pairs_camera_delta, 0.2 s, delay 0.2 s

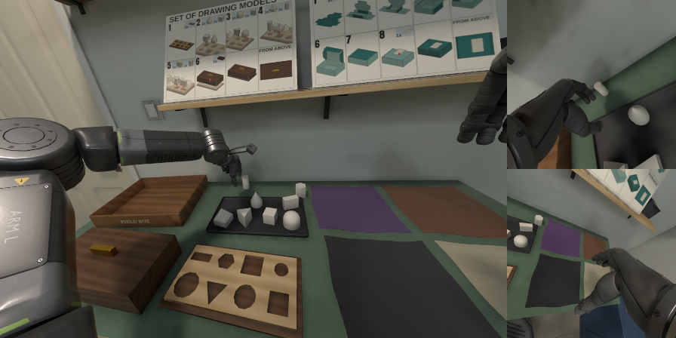R 248 -21 173, 10 90 43, 56 -41 72, 96, tips 15 -12 123, 21 106 124, 4 106 125, -13 107 122, -28 104 102. L -66 36 653, 11 82 57, -6 57 -82, 46, tips 15 -16 125, 24 -77 125, 6 -77 125, -10 -40 66, -21 -39 60. Base. Head 34 17. Camera 430, -10 -90 -43

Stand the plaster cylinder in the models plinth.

R: position x=+0 y=+0 z=+0 | L: position x=+8 y=-6 z=+43 rotation rx=+0.3 ry=-1.7 rz=-0.8 grip=-1 index index_x=+0 index_y=+0 index_z=+0 middle middle_x=+0 middle_y=+0 middle_z=+0 ring ring_x=+0 ring_y=+0 ring_z=-1 little little_x=+0 little_y=+0 little_z=+0 | base forward=+0 left=+0 turn_left=+0.0
